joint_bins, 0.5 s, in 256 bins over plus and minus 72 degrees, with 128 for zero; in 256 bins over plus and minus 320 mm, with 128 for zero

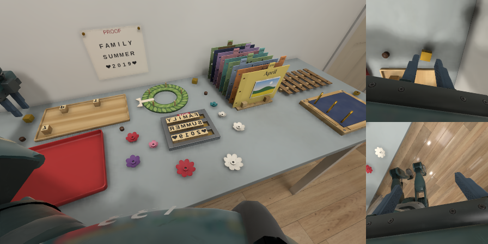R joints -5 131 38 111 -41 96 -139, 318 -269 1135, 0 0 -100, 0 -100 0, 110. L joints 72 90 -77 57 -88 86 -96, 305 723 854, 0 0 -100, 88 47 0, 33. Torso joints 306. Base. Head 21 46. Camera 105 29 1236, 65 25 -71, 36 -93 0

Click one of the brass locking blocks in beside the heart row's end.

128 128 128 128 128 128 128 255 122 129 123 129 135 118 127 76 128 128 128 128 128 128
